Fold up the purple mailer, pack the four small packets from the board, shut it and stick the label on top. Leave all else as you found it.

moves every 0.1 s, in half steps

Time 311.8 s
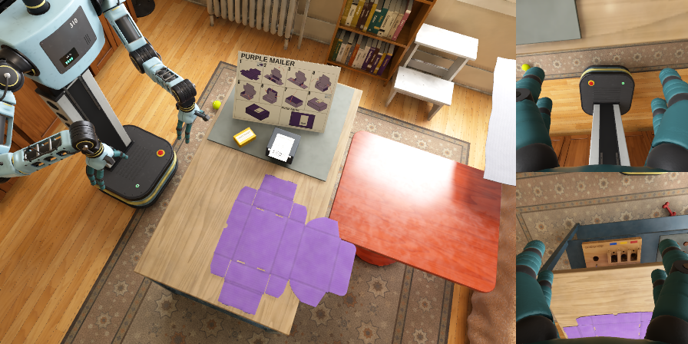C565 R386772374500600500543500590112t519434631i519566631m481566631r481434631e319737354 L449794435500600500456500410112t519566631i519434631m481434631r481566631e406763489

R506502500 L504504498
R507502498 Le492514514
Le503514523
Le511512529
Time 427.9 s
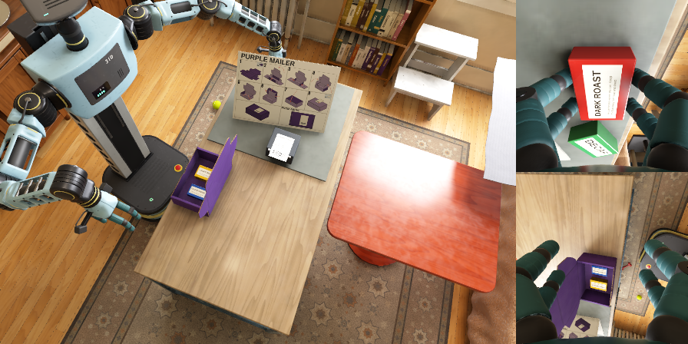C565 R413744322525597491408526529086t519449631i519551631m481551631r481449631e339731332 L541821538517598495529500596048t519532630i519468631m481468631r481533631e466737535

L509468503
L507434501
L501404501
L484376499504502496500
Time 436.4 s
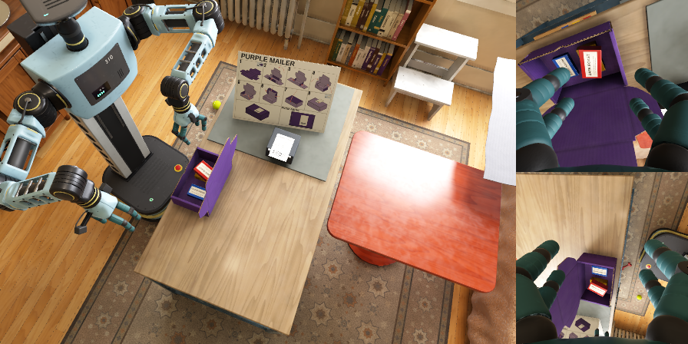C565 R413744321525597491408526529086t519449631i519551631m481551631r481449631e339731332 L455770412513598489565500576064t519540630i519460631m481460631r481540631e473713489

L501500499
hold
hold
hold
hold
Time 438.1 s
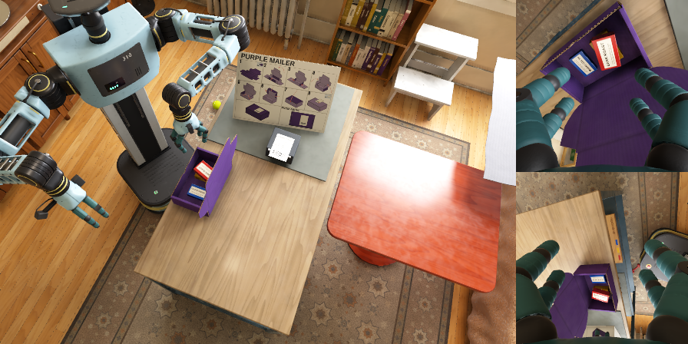C565 R390743326522596485420526553086t519449631i519551631m481551631r481449631e321730357 L455769402510598485583500555064t519540630i519460631m481460631r481540631e495713474

hold
L509504503
hold
hold
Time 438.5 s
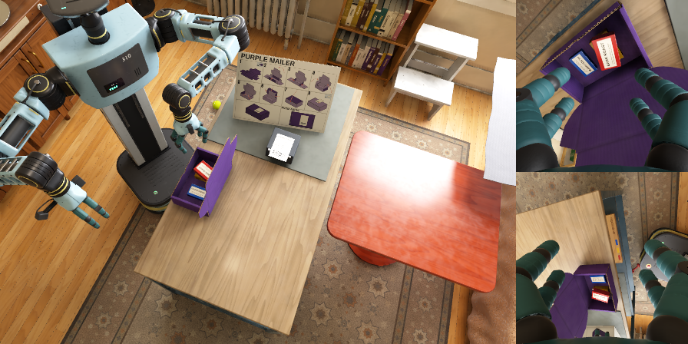C565 R391743326521596485419526553086t519449631i519551631m481551631r481449631e321730357 L455769402510598485583500555064t519540630i519460631m481460631r481540631e495713474

hold
hold
hold
hold
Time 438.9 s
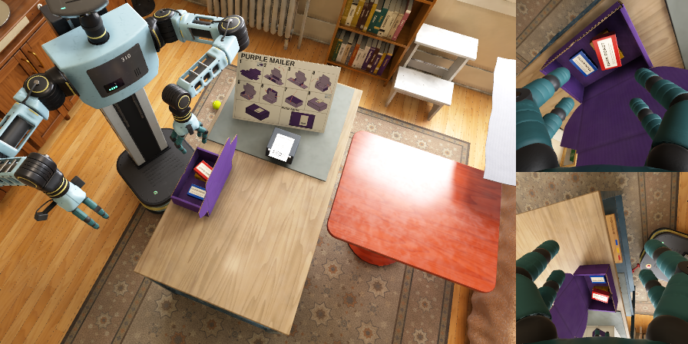C565 R390744326522597485420526553086t519449631i519551631m481551631r481449631e321730357 L455769402510598486583500555064t519540630i519460631m481460631r481540631e495713474

hold
L533476535510514504500t500507500i500493500m500493500r500507500
L560450568519526507500
L586432598521534507500
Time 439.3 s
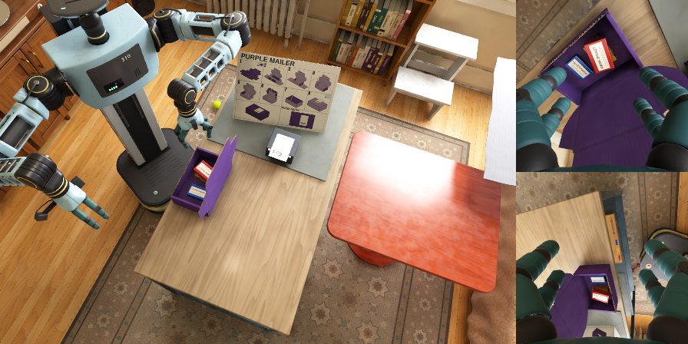C565 R390744325522597485419526553086t519449631i519551631m481551631r481449631e321730357 L458766406508599489586499551073t519545630i519456631m481456631r481544631e497712479

L595430615517534505500
L598434623511532503500
L598440629507530498500
L597444631503530497500
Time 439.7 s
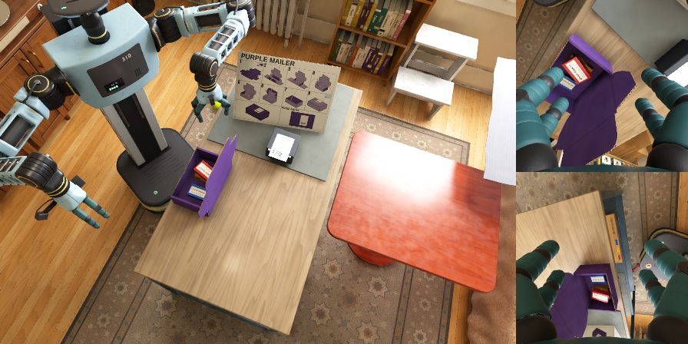C565 R391743326522597485419526553086t519449631i519551631m481551631r481449631e321730357 L475754428504600494595498532078t519547630i519453631m481453631r481547631e500713500

L597448633500530494500
L597452636497530492500
L597456639494530489500
L596462640491530486500
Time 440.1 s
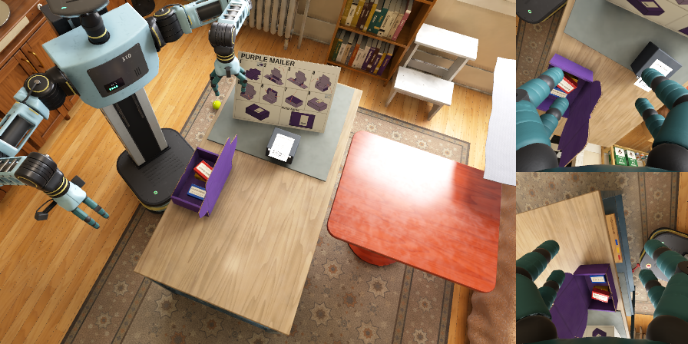C565 R390743326522597485419526553086t519449631i519551631m481551631r481449631e321730357 L490745450507599489599494516078t519547630i519453631m481453631r481547631e497719524

L596466640490530482500
L596472640488530480500
L597476642487530476500e422562602
L598484643487532473500e416570591
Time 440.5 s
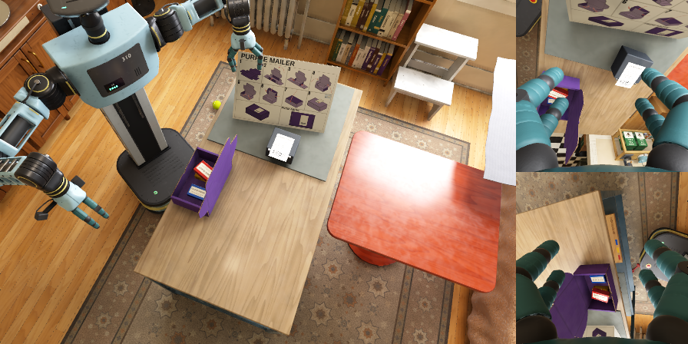C565 R390744326522597485420526553086t519449631i519551631m481551631r481449631e321731357 L504740472515597479599484500078t519547630i519453631m481453631r481547631e485728544

L600494642485532469500e410568580
L601504640486534468500e401552575
L603512639488536464500
L607522635492538462500
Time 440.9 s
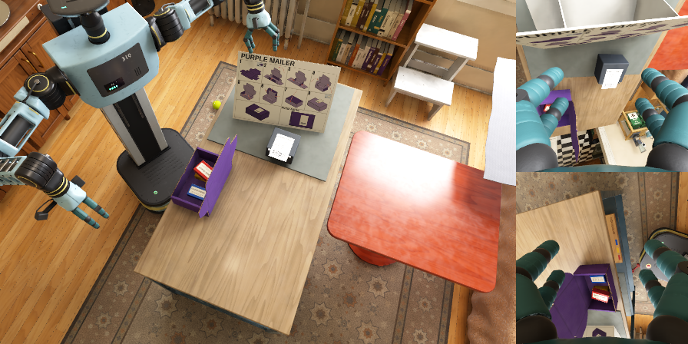C565 R390743326522597485419526553086t519449631i519551631m481551631r481449631e321731357 L520740494526591467593467483078t519547630i519453631m481453631r481547631e471737557

L611530630496540460500
L615546620502542460500e448534520
L617560612509542462500e465530511
L618576596517546464500e486516503
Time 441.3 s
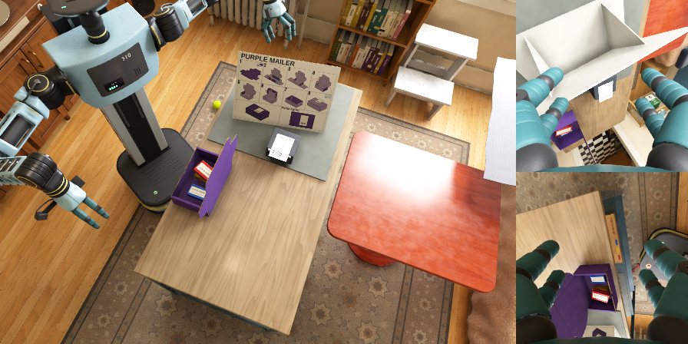C565 R390743326522597485419526553086t519449631i519551631m481551631r481449631e321730357 L538746513535585460578450463078t519547630i519453631m481453631r481547631e462742560

L618590582526548470500e506502497
L616604564536552476500e524490489
L613614549543552483500e539480482
L606624534551554490500e554472472
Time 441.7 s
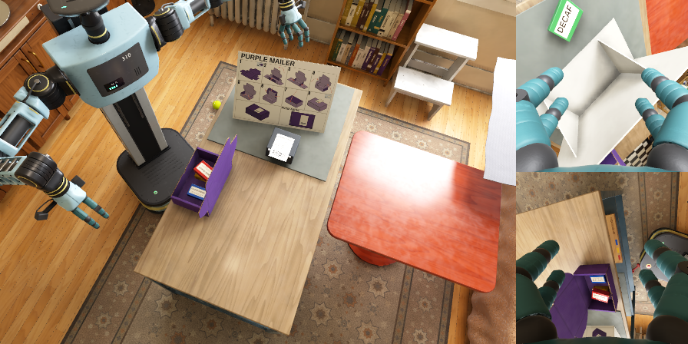C565 R390743326522596485419526553086t519449631i519551631m481551631r481449631e321730357 L555762523534587465557452434078t519547630i519453631m481453631r481547631e468740558

L595634522555554497500e563466463
L582642512558552503500e564466456
L572650505558550508500
L558658500560548513500
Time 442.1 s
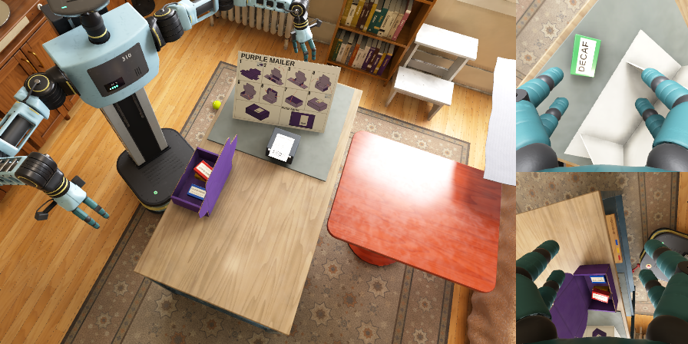C565 R391744326522596485419526553086t519449631i519551631m481551631r481449631e321731357 L566781525526595482538473411078t519547630i519453631m481453631r481547631e481734549

L545656499557546516500
L531618499541532512500
L518570501524518506500
hold
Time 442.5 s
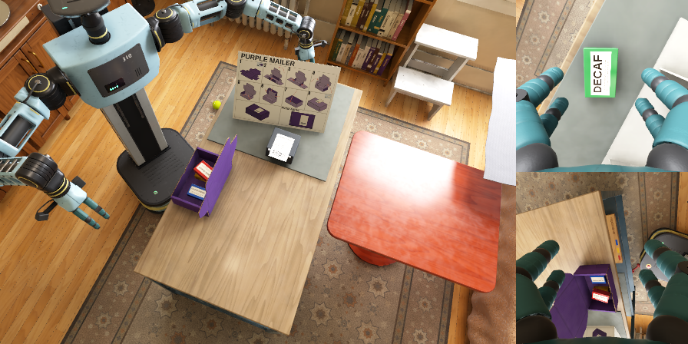C565 R391744325521597485419526553086t519449631i519551631m481551631r481449631e321731357 L571801526517598503520499402078t519547630i519453631m481453631r481547631e491731536

hold
hold
hold
L508536500t500496501i500504501m500504501r500496501
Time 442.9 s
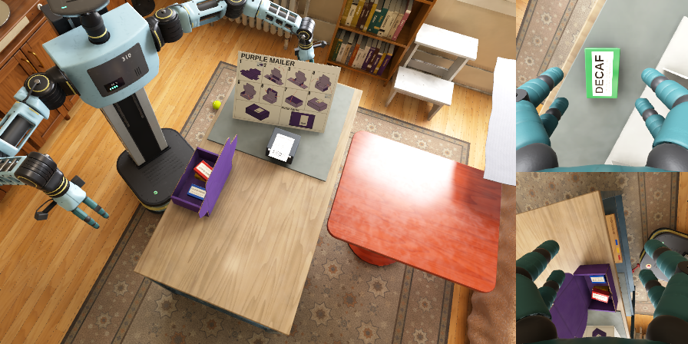C565 R390743326522597485419526553086t519449631i519551631m481551631r481449631e321731357 L571801526518598503519500402078t519547630i519453631m481453631r481547631e492731536

L507564501t500491500i500512500m500513500r500487500
L507584504t500496500i500505500m500505500r500495500
L507590504t500491500i500512499m500512499r500488499
L509590505t500498500i500502500m500502500r500498500
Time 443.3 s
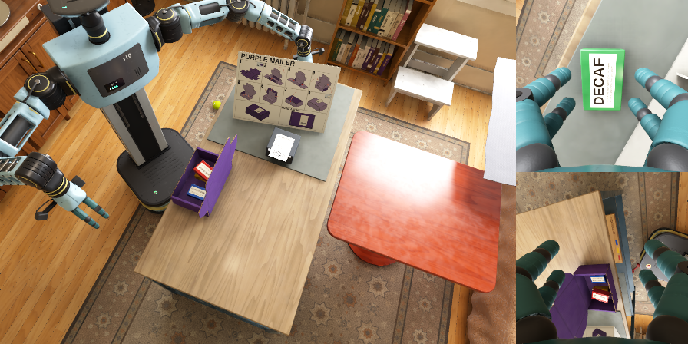C565 R390743326522597485419526553086t519449631i519551631m481551631r481449631e321731357 L571813526517598503519500402060t519539631i519463631m481463631r481537631e494733532

L510584504t500492500i500510499m500510499r500490499
L510562504t500495500i500504500m500504500r500496500
L510538504t500495500i500505500m500505500r500500501
Lt500499500m500503500r500497500
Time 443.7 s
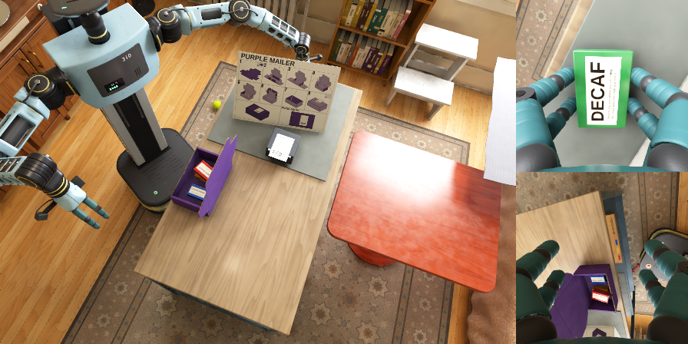C565 R390743326522597485419526553086t519449631i519551631m481551631r481449631e321731357 L571821526517598503519500402052t519535631i519466631m481466631r481535631e496736528

Lt500493499i500513498m500513498r500486498
Lt500486497i500522495m500522495r500476494
L513512504501500501500t500482496i500526493m500526493r500472492
Lr500473493
L511508503t500484497r500474493
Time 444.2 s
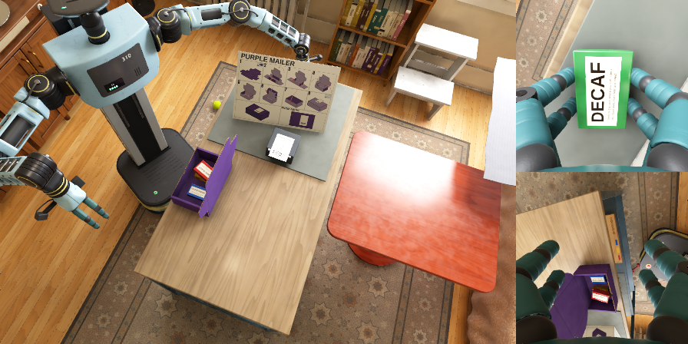C565 R390744326522597485419526553086t519449631i519551631m481551631r481449631e321731357 L571821526518598504519500402048t519533630i519468631m481468631r481532631e496736528

L510492504
L510470504
L510436501
L508406500499500501500
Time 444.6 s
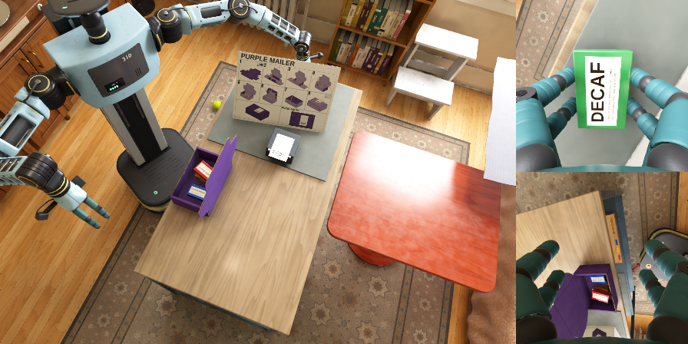C565 R391743326521597485419526553086t519449631i519551631m481551631r481449631e321731357 L571818526517598504519501402048t519533630i519468631m481468631r481532631e494734531

L506376497493502502500
L503356497486506503500
L500342497482508505500
L497338497479508505500
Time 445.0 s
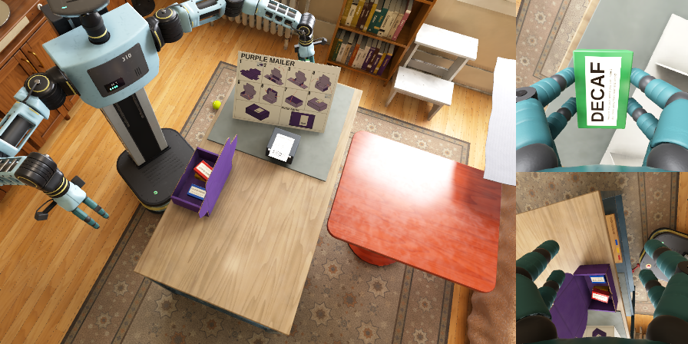C565 R390743326522597485419526553086t519449631i519551631m481551631r481449631e321731357 L570797525517599499517496402048t519533630i519468631m481468631r481532631e490731539

L491338492476508505500
L486340486473510505500
L474342478472512506500
L462348470470514505500
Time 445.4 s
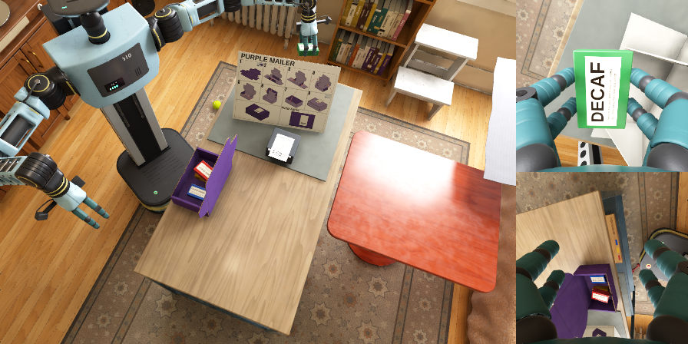C565 R390743326521597485419526553086t519449631i519551631m481551631r481449631e321731357 L567767523515597483512481402048t519533630i519468631m481468631r481532631e488729541

L445360456466514507500
L428376442465514508500
L406402427465514508500
L390426415468514508500
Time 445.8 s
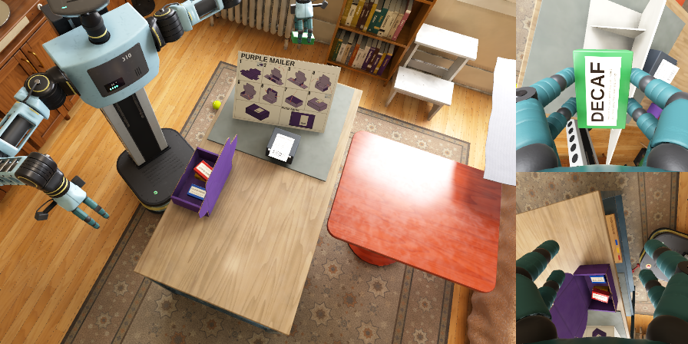C565 R390743326521597485419526553086t519449631i519551631m481551631r481449631e321731357 L556746514511593465505464407048t519533630i519468631m481468631r481532631e485728545

L380452405472512509500e454544542
L376470398476510511500e456550538
L374486394479508510500e458550532
L373496390485506510500e464540526
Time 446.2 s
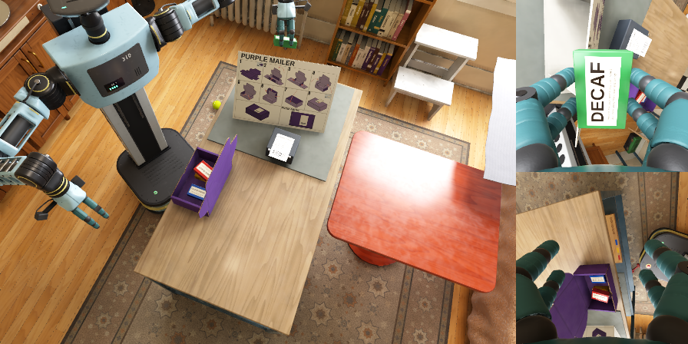C565 R390743326521597485419526553086t519449631i519551631m481551631r481449631e321731357 L536739498507588452502452412048t519533630i519468631m481468631r481532631e478735551

L373504390488504510500e469532521
L373508387489504509500e476524516
L375512384492504509500e487512507
L378514381495504509500e500502500
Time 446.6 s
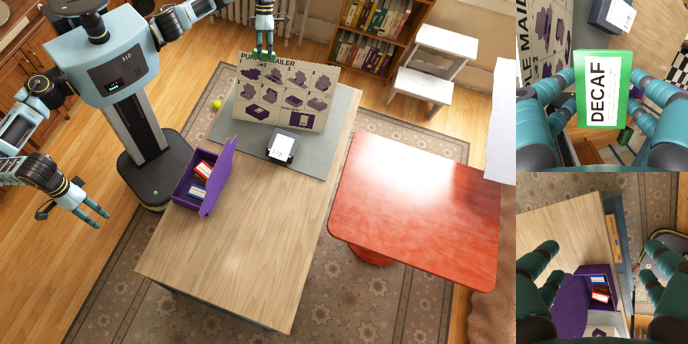C565 R390744326521597485419526553086t519449631i519551631m481551631r481449631e322731357 L516739480504585448503448415048t519533630i519468631m481468631r481532631e475739554

L381516379e514490491
L384518376499504507500
L386520376502504507500
L389522373503504506500
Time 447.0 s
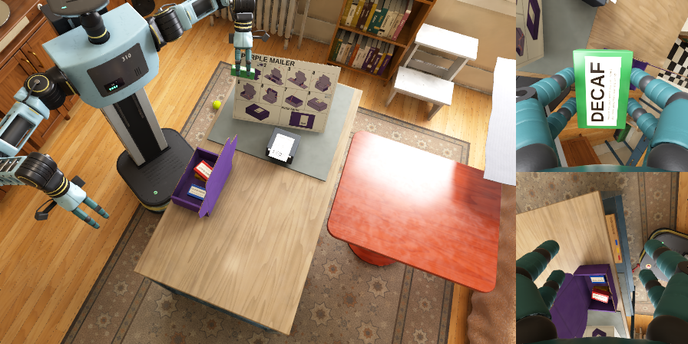C565 R390743326521597485419526553086t519449631i519551631m481551631r481449631e321731357 L497741460501585448503448415048t519533630i519468631m481468631r481532631e479735551

L392524370504504504500
L396526365507504501500
L402530362510506501500e583410369
L407532359511506500500e575404342
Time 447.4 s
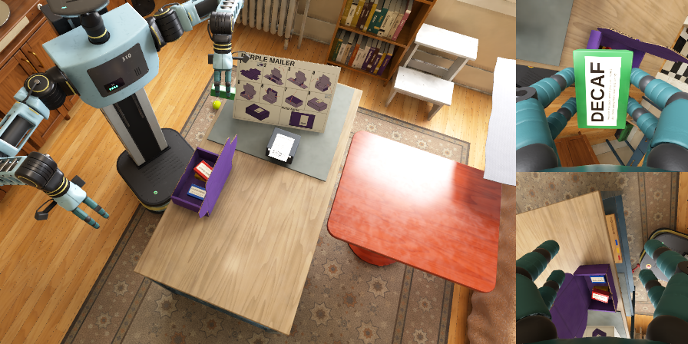C565 R390743326521597485419526553086t519449631i519551631m481551631r481449631e321731357 L481744439500588452502452412048t519533630i519468631m481468631r481532631e491724537

L413538357513508498500e559402322
L417542355514510497500e537408301
L424550353517512494500
L431558352518512490500
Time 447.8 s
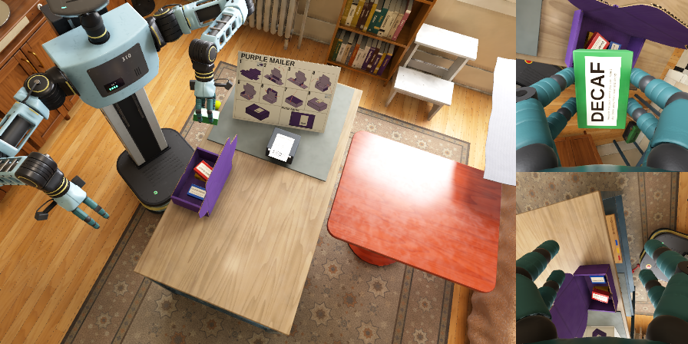C565 R391743326521597485419526553086t519449631i519551631m481551631r481449631e321730357 L469749419500591459497459409048t519533630i519468631m481468631r481532631e499711509

L443570354520514488500
L451584357522518485500
L464600367524520484500
L473616378525522482500
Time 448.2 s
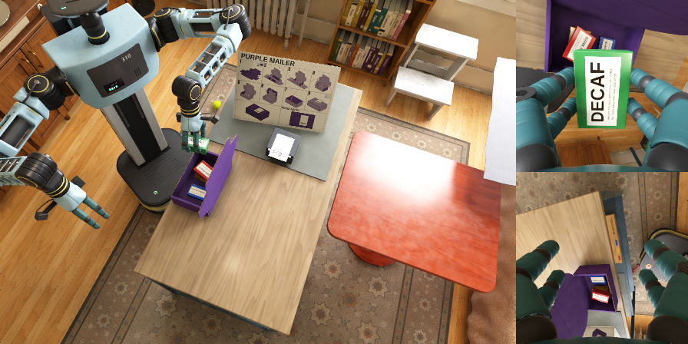C565 R390744326521597485419526553086t519449631i519551631m481551631r481449631e321730357 L460760396503596471487472405048t519533630i519468631m481468631r481532631e495708477

L480632396525522482500e421534342
L488646414526524481500e417548361
L494656434526522481500e415560378
L499656452524522481500
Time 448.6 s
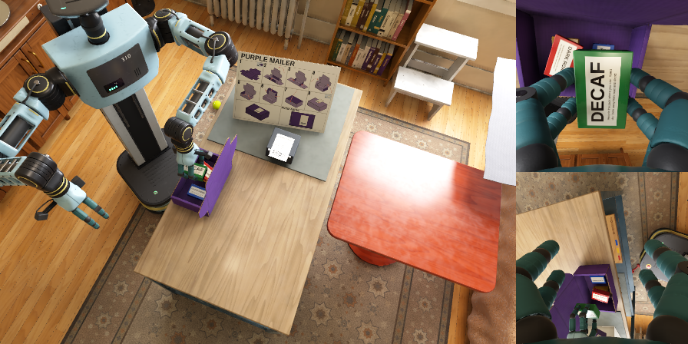C565 R390743326521597485419526553086t519449631i519551631m481551631r481449631e321730357 L457781380510599486474489404048t519533630i519468631m481468631r481532631e484716455

L499616472515516487500
L500568486
hold
hold
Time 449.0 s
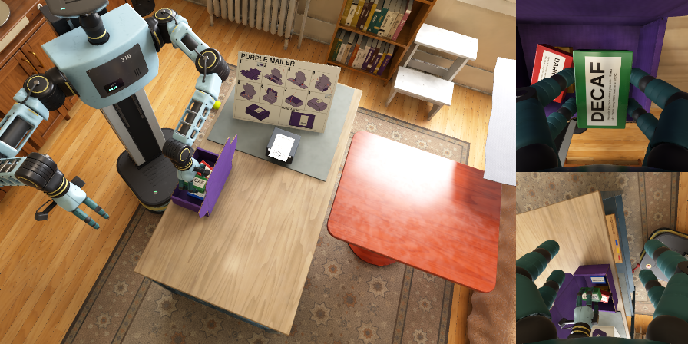C565 R390744325521597485419526553086t519449631i519551631m481551631r481449631e321730357 L457797375516599494466500406048t519533630i519468631m481468631r481532631e478723447

hold
hold
hold
L503504500t500486498
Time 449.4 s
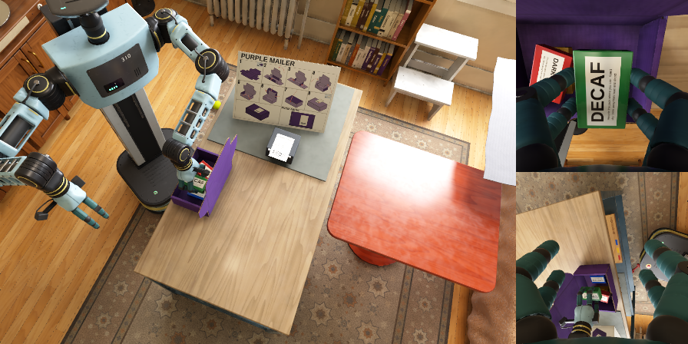C565 R390744326522597485419526553086t519449631i519551631m481551631r481449631e321730357 L457798375516598494465500406048t519533630i519468631m481468631r481532631e478723447

L503506500
hold
hold
hold
hold
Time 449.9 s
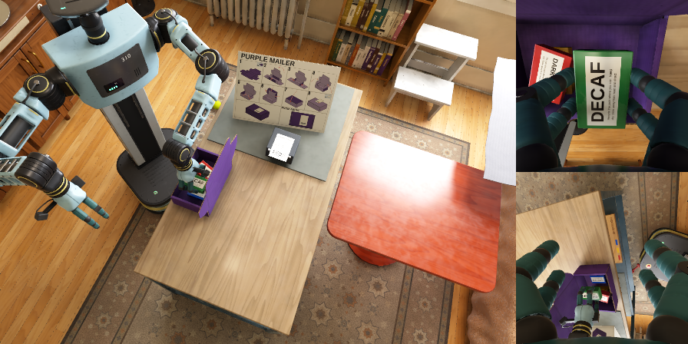C565 R390743326522597485419526553086t519449631i519551631m481551631r481449631e321730357 L457798375516598494465500406048t519533630i519468631m481468631r481532631e478723447

L501530501
L500558500
L500580497
L500586497
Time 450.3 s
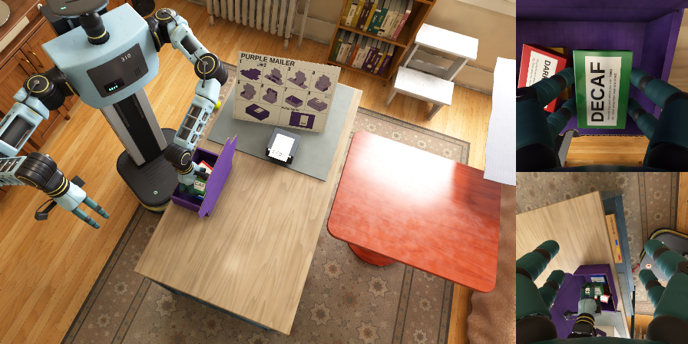C565 R390743326522596485419526553086t519449631i519551631m481551631r481449631e321730357 L457805375516598494465500406048t519533630i519468631m481468631r481532631e477727446

L500576497
L501564499
L500546500
L501532501t500489499i500519496m500519496r500480496
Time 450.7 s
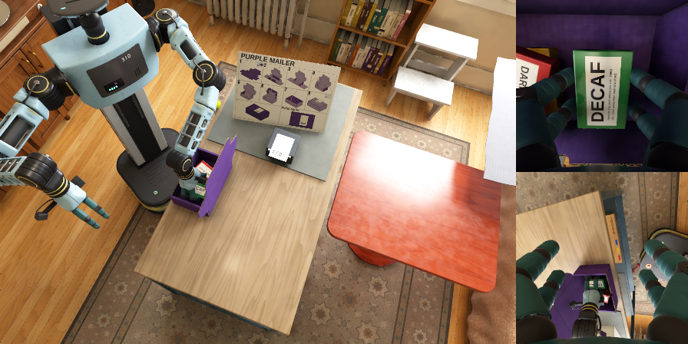C565 R390743326522597485419526553086t519449631i519551631m481551631r481449631e321730357 L456816375516598494465500406048t519533630i519468631m481468631r481532631e475733445

L503518500t500496500i500507499m500507499r500493499
Lt500501500i500499500m500499500r500501500
Lt500503500i500497500m500497500r500503500
Lt500505500i500495500m500495500r500505500
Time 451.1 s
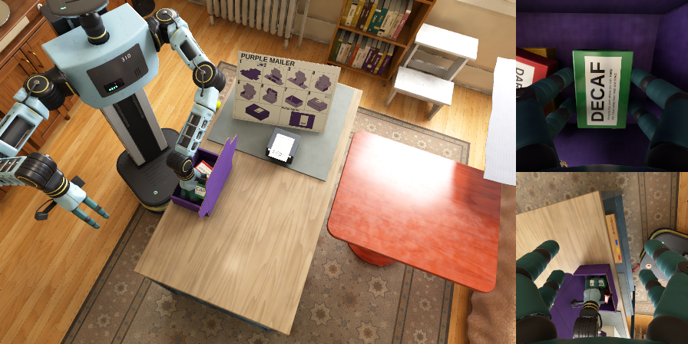C565 R390743326522597485419526553086t519449631i519551631m481551631r481449631e321730357 L456818375516598494465500406054t519535631i519466631m481465631r481535631e475734444

Lt500506500i500493500m500493500r500506500
hold
Lt500502500i500496500m500497500r500503500
hold
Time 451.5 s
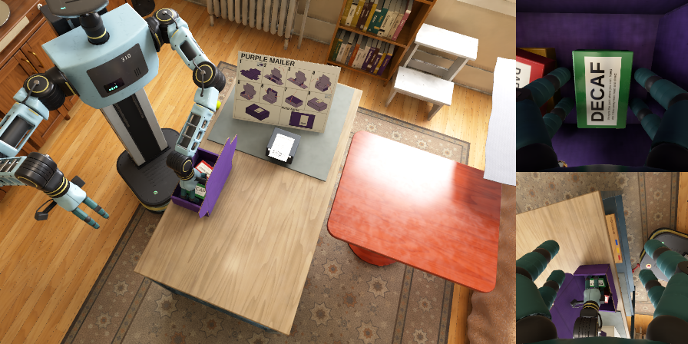C565 R390743326522597485419526553086t519449631i519551631m481551631r481449631e321730357 L456818375516598494465500406064t519540631i519460631m481460631r481540631e475734444

hold
L503474500
L503444500
L503410500
L502392504500500497500
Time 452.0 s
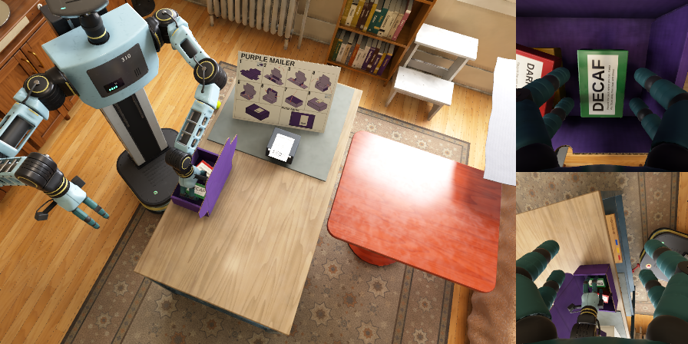C565 R391743326522597485419526553086t519449631i519551631m481551631r481449631e321730357 L456810375516598493465499406064t519540631i519460631m481460631r481540631e476730445

L489386526498500482500
L479386549495500468500
L475384570494498472500
L481380581497498489500e512402542
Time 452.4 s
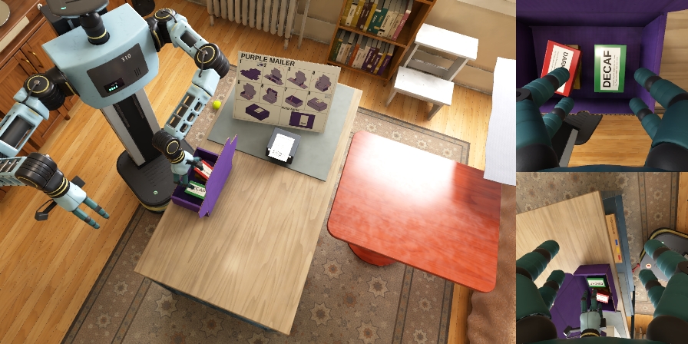C565 R390744326522597485419526553086t519449631i519551631m481551631r481449631e321730357 L454791381528595490465501406064t519540631i519460631m481460631r481540631e478716449

L495374584505500513500
L505378579509502528500
L510412556511502527500
L508452532
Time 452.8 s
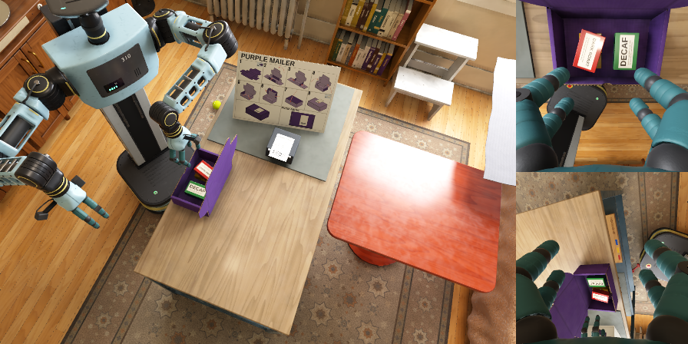C565 R391743326522597485419526553086t519449631i519551631m481551631r481449631e322731357 L453772393520598491465499406064t519540631i519460631m481460631r481540631e486706461

L503484511506500508500
L501498501
hold
hold
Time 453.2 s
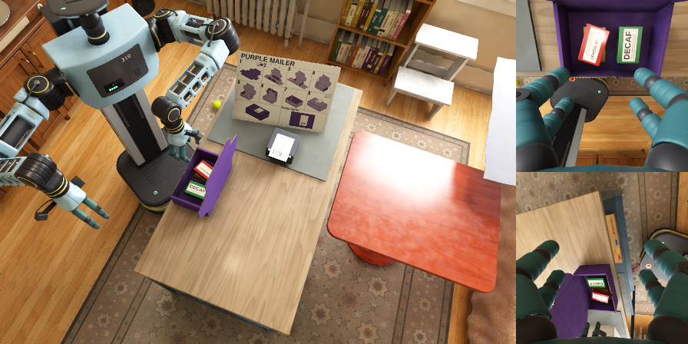C565 R390744325522597485420526553086t519449631i519551631m481551631r481449631e321731357 L452770394517598494465500406064t519540631i519460631m481460631r481540631e487706463

hold
hold
L507502501
hold
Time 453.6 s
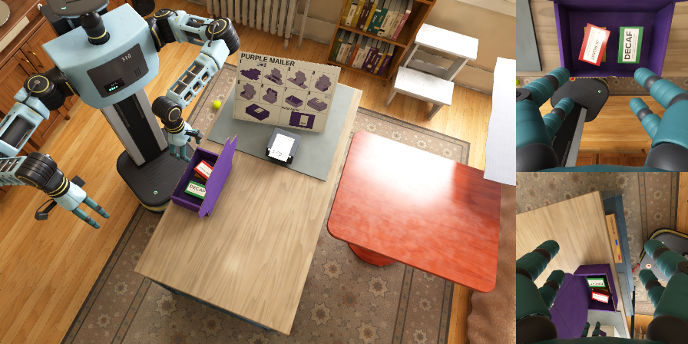C565 R391743326522597485419526553086t519449631i519551631m481551631r481449631e322731357 L453770395516598494465500406064t519540631i519460631m481460631r481540631e487706463

hold
hold
hold
B500498502
B499492509
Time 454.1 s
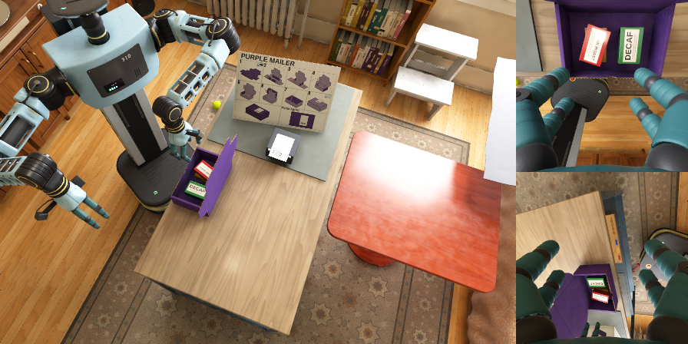C565 R391743326522597485419526553086t519449631i519551631m481551631r481449631e321731356 L453769395516598494465500406064t519540631i519460631m481460631r481540631e487706463

B498484520
B496475531
B496466540
B495458549
